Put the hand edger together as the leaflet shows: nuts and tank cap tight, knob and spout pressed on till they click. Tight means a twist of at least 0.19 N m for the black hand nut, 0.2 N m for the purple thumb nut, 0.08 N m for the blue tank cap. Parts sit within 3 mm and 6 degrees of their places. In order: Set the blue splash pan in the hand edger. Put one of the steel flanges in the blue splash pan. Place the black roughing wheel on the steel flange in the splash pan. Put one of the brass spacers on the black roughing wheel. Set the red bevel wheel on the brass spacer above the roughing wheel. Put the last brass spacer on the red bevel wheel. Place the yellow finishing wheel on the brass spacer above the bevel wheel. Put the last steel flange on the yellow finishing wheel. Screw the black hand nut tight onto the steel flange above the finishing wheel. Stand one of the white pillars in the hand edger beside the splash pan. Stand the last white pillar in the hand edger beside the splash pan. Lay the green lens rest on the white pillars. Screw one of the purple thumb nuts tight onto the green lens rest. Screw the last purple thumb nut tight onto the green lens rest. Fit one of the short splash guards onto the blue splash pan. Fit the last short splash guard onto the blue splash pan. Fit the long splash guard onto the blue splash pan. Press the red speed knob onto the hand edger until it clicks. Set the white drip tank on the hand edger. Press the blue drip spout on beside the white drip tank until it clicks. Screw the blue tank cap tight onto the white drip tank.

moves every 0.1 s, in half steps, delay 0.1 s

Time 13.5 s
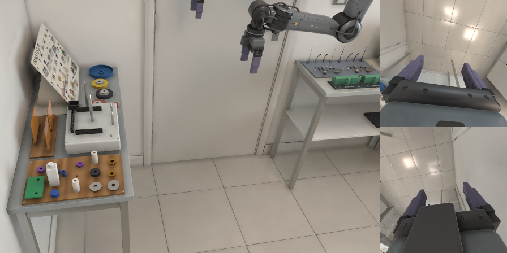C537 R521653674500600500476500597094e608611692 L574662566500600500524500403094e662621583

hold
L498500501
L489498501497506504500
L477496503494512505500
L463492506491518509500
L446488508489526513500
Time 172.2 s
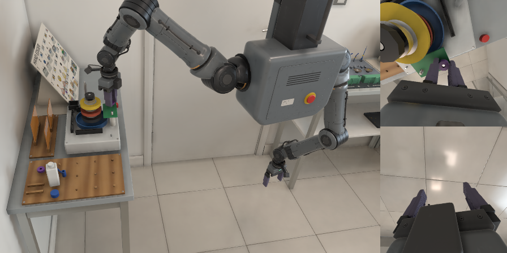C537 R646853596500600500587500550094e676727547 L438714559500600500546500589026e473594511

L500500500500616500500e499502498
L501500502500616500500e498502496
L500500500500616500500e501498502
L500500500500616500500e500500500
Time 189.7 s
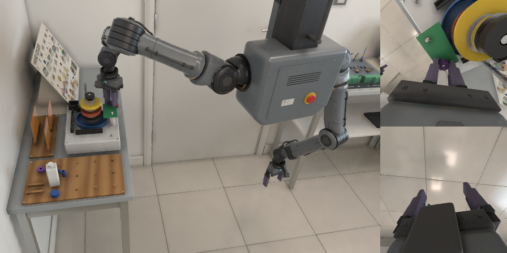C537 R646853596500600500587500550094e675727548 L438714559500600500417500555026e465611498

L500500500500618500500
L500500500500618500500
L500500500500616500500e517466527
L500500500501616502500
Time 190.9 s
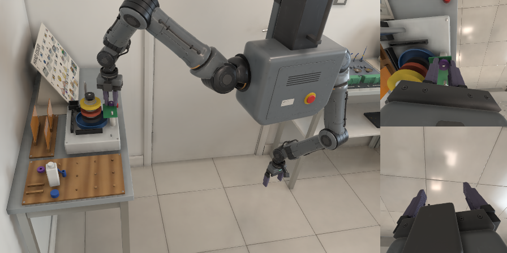C537 R646852596500600500587500550094e676727547 L438714559500600500599500486026e474594512

L500502500500616500500e498504496
L500502500500616500500e502498504
L500502500500616500500
L500502500501590502500
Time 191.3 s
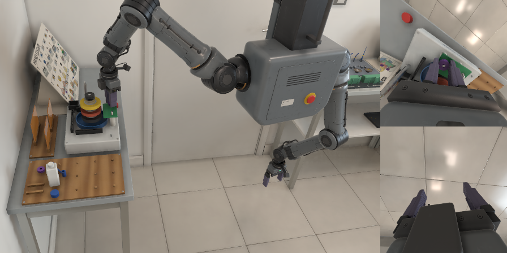C537 R646853596500600500587500550094e676727547 L438714559500600500551500414026e474594513

L500500500501542502500
hold
hold
L500500500500500500500
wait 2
L500500500500500500510
L500500500500500500509
hold
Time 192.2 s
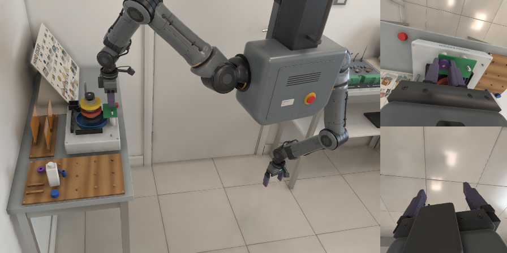C537 R646852596500600500587500550094e676727547 L438714559500600500523500403026e476591516

hold
hold
hold
L500500500500474500500
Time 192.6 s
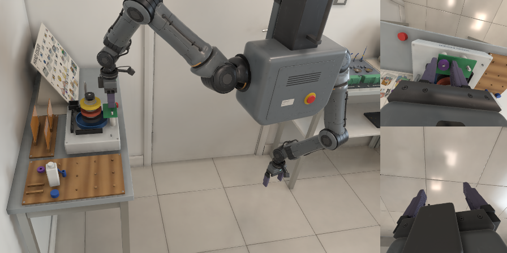C537 R646852596500600500587500550094e676727547 L438714559500600500523500403035e476591516

L500500500500426500500
L500500500500394500500
L500500500500384500500
L500500500500384500500
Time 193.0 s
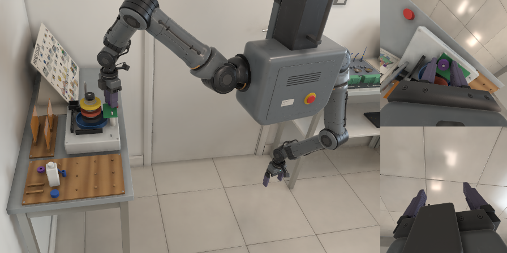C537 R646852596500600500587500550094e676727547 L438714559500600500574500433035e473594512

L500500500500384500500
L500500500500384500500
L500502500500384500500
L500502500500384500500
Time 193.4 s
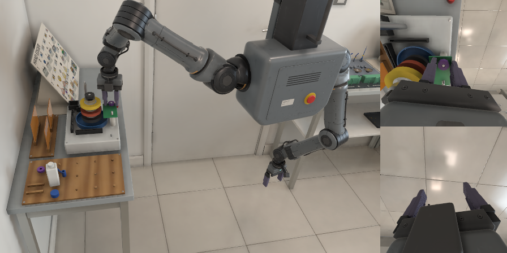C537 R646852596500600500587500550094e676727547 L438714559500600500599500516035e470601505

L500500500500384500500
L500500500500384500500
L500500500500384500500
L500500500500384500500
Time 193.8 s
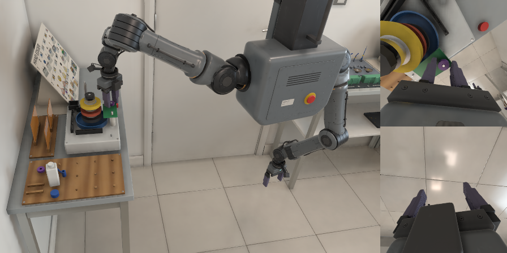C537 R646852596500600500587500550094e676727547 L438714559500600500549500587035e466608499

L500500500500384500500
L500500500500384500500
L500502500499384498500
L501500502500384500500e492524493
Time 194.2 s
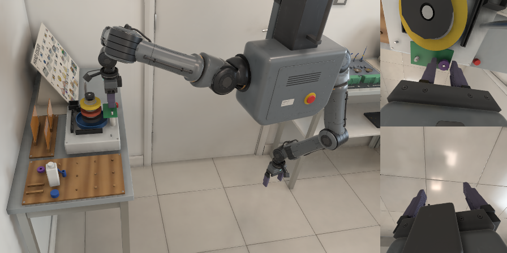C537 R646852596500600500587500550094e676727547 L438714559500600500463500593035e464616495

L500500500500384500500e497506499
L500500500500384500500e500500500
L499500498500384500500e501498502
L500500500500384500500e500500500
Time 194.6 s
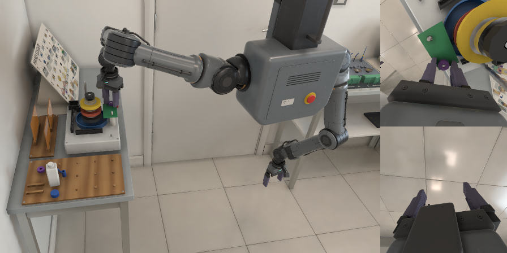C537 R646853596500600500587500550094e675727548 L438714559500600500404500529035e463619494

L500500500500384500500e501496502
L500500500500384500500e500500500
L500500500500384500500e499504498
L500500500502382499500e500500500
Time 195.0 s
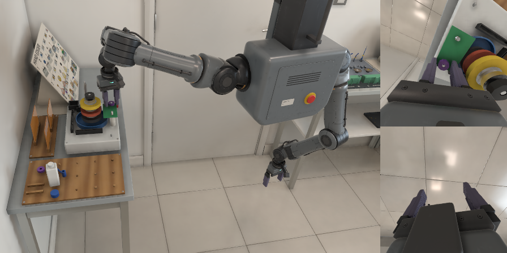C537 R646853596500600500587500550094e676727547 L438714559499600500418499443035e463619494

L500500500502384499500
L500500500500412500465
L500500500500458500500
L500500500
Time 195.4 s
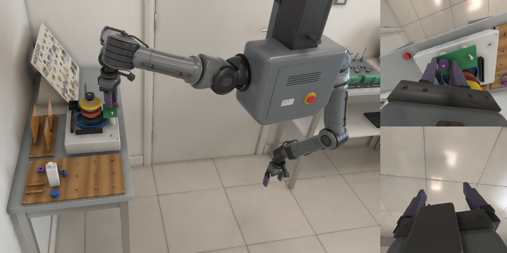C537 R646853596500600500587500550094e676727547 L438714559500600500477500403035e462621493

hold
L500500500500500500500
L500500500
hold
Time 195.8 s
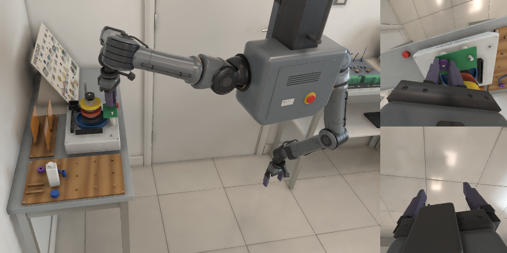C537 R646852596500600500587500550094e676727547 L438714559499600500478500402025e462621493

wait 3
L500500500500548500500
L500500500500598500500e508470511
L500500500500614500500
L500500500500614500500
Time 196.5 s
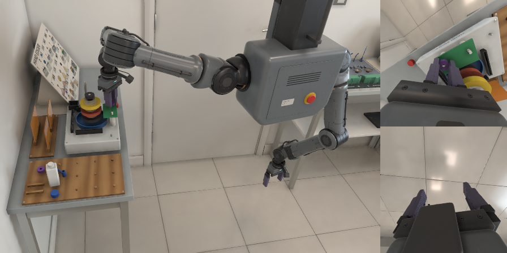C537 R646853596500600500587500550094e676727547 L438714559500600500444500417024e463618494

L500500500500614500500
L500500500500614500500e510466519
L500500500498614501500
L500500500498614501500
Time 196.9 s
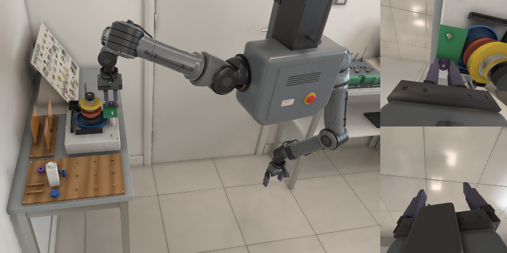C537 R646853596500600500587500550094e676727547 L438714559500600500400500501024e466610498

L500500500500614500500
L500500500500614500500e515466524
L500500500501614502500
L500500500501614502500
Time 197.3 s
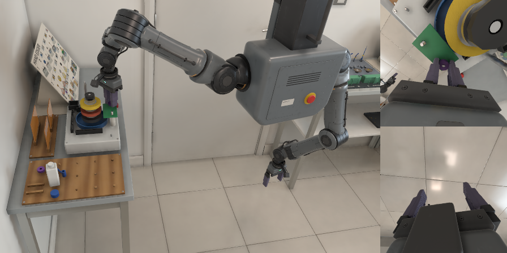C537 R646853596500600500587500550094e676727547 L438714559500600500429500570025e468604502

L500500500501614502500
L500500500501614502500e518468529
L500500500501616502500
L500500500501614502500
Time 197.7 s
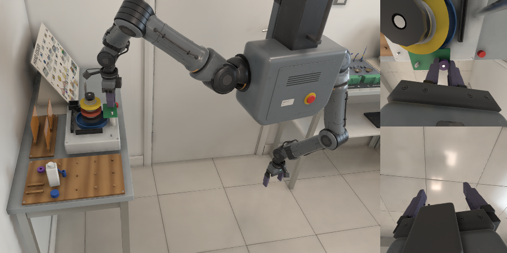C537 R646853596500600500587500550094e676727547 L438714559500600500509500600025e471598508

L500500500501614502500e507490510
L500500500500614500500e497504495
L500500500500614500500e500500500
L500500500500614500500e502498504
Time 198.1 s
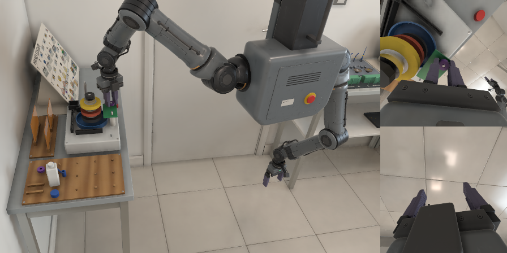C537 R646853596500600500587500550094e676727547 L438714559500600500583500556024e473595511

L500500500500614500500e498502496
L500500500500614500500e498502496
L500500500500616500500e500500500
L500500500500612500500e501498502
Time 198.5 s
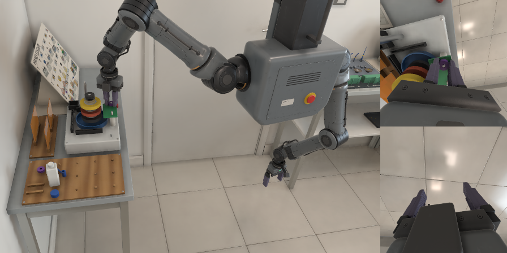C537 R646852596500600500587500550094e676727547 L438714559500600500596500473025e473595511

L500500500500588500500e499502498
L501500502500558500500
L501500502500530500500
hold
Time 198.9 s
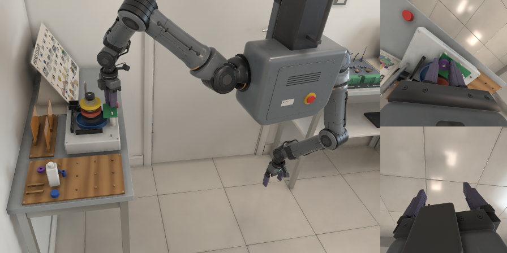C537 R646853596500600500587500550094e676727547 L438714559500600500560500420027e473595511

hold
L500500500500524500500
L500500500500544500500
L500500500500532500500
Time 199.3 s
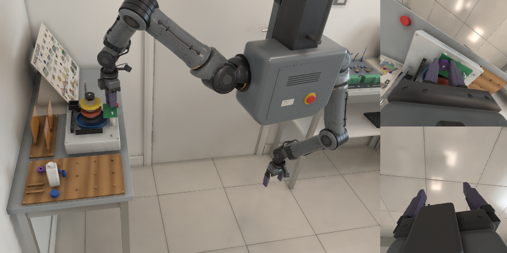C537 R646853596500600500587500550094e676727547 L438714559500600500551500414027e473594512

hold
hold
L500500500500524500500
L500500500500544500500
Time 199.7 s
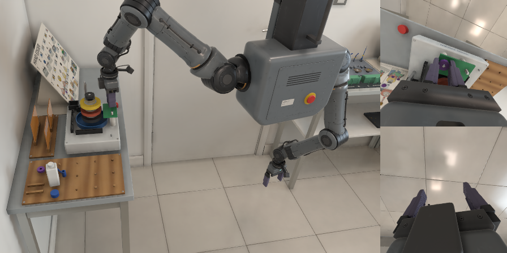C537 R646853596500600500587500550094e676727547 L438714559500600500538500408025e474593513

L500500500500530500500
L500500500500510500500
hold
hold
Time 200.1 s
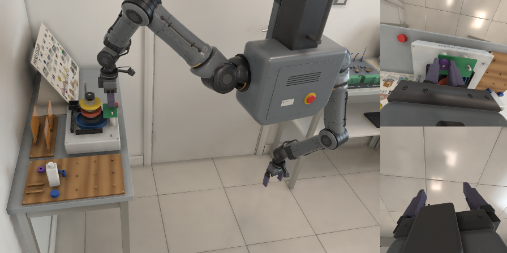C537 R646853596500600500587500550094e676727547 L438714559500600500519500402025e475592515

L500500500500502500511
hold
hold
hold
hold
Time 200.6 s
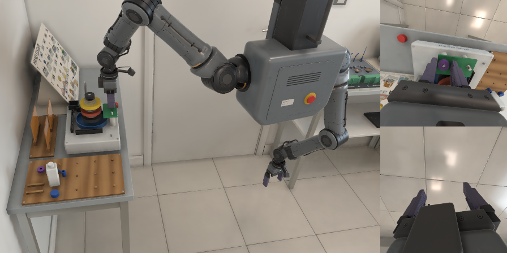C537 R646853596500600500587500550094e676727547 L438714559500600500519500402036e475592515

hold
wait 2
L500480500
L499454498
L493430490500492500500e522478459
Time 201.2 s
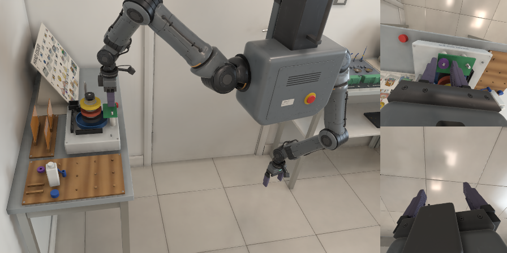C537 R646852596500600500587500550094e676727547 L438711559500600500519500402036e476591514

L484416479500482500503e525478449
L471422459500466500500e523482449
L459442440500450500500e509502443
L446468422499434498500e494520442
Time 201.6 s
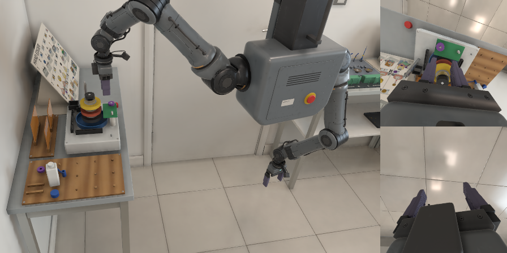C537 R646852596500600500587500550094e676727547 L433694552499600500538501407039e481586505

L438490408499422498500
L434510404500418500500
L435522406500420500500
L437530406497420499500
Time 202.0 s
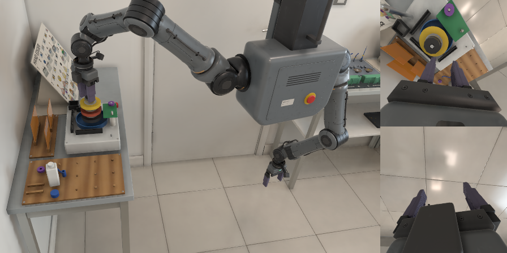C537 R646852596500600500587500550094e676727547 L419693532500600501583500444039e479592493

L437534406498420501500
L437538409498422501500
L437540409500424500500
L439546410500426500500
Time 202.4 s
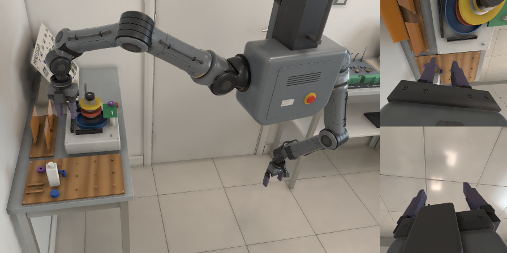C537 R646852596500600500587500550094e676727547 L405701511501600500600499503039e474602487

L441550413498428501500
L443560417498430501500
L447570424499436503500
L454582438499446503500
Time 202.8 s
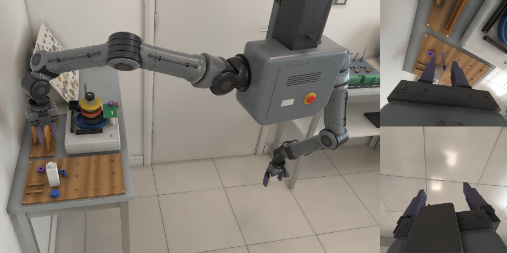C537 R646852596500600500587500550094e676727547 L392713492501600501583499555039e466617486

L465588455498460501500
L479576473498476501500
L491554487499490503500
L494528497
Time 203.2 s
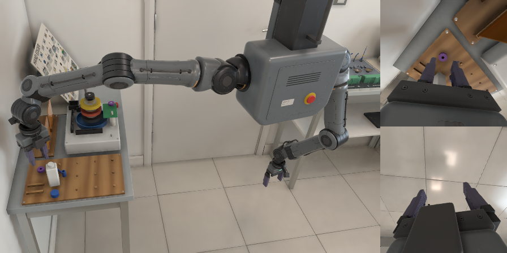C537 R646852596500600500587500550094e676727547 L386730483501600500566499575039e460635489

hold
hold
hold
hold
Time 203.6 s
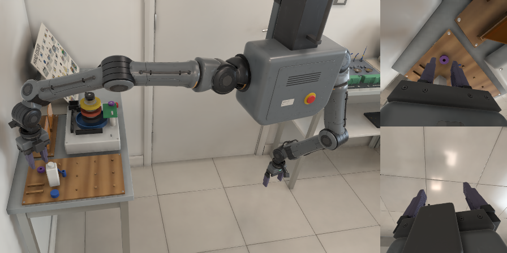C537 R646853596500600500587500550094e676727547 L386732483500600500566500575039e460637489

hold
L503516501499506498500
L504532500499510498500
L506540499
L502536499
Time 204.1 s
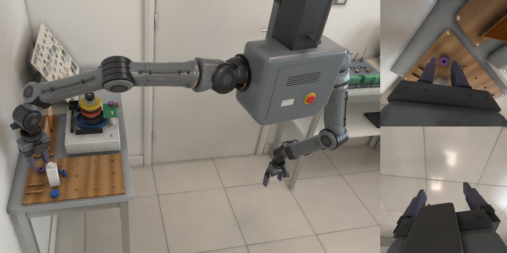C537 R646853596500600500587500550094e676727547 L386736483501600500569500573039e459639490

L500522500
hold
hold
L500500500500500500462
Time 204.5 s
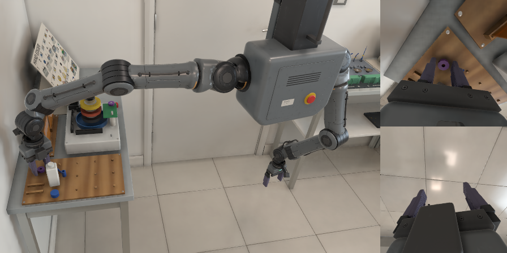C537 R646852596500600500587500550094e676727547 L387741483501600500569500572039e459641490

hold
hold
hold
hold
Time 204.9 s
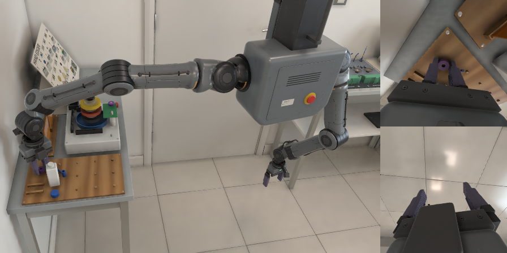C537 R646853596500600500587500550094e676727547 L387741483501600500569500572026e459641490

hold
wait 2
L499478503500496500500
L504456507500490500500
L510454515501478502500
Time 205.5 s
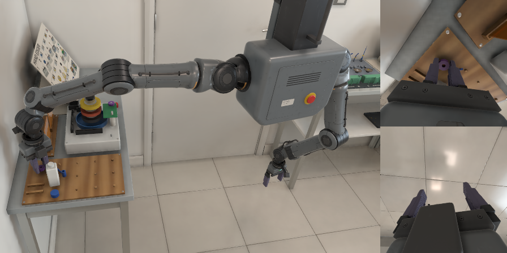C537 R646852596500600500587500550094e676727547 L387738483500600500567500574026e459641490

L519462519500466500500e513460477
L523464522499460498500e514450484
L529464530500448500500e517452477
L538464543500424500500
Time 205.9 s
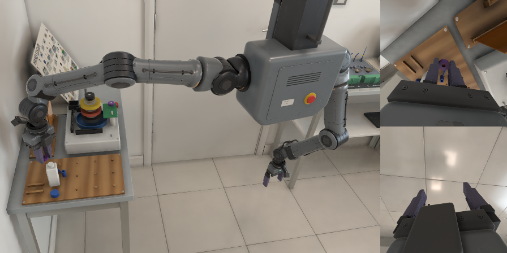C537 R646853596500600500587500550094e676727547 L391729488500600500545500589026e462632486

L547468550502410499500
L550474553502406499500
L550478553500404500500
L548482552499404498500
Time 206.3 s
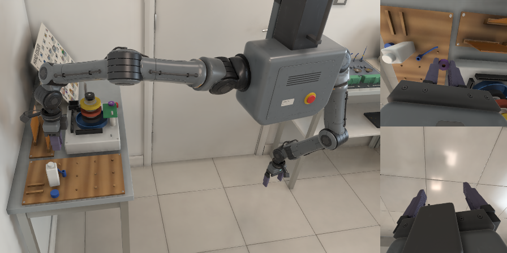C537 R646853596500600500587500550094e676727547 L401722499499600500478500598026e467625477

L548484552502406499500
L547484555502406499500
L548484552502404499500
L548486554500404500500e504496495
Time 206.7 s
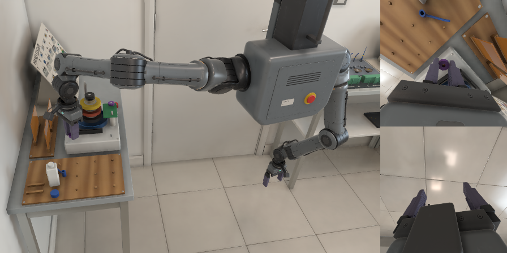C537 R646853596500600500587500550094e676727547 L412719510499600500418499558026e470625472

L548484552499406498500e504484503
L548484552501404497500e502480508
L546484553502404499500e501478511
L548486552502404499500e499482512
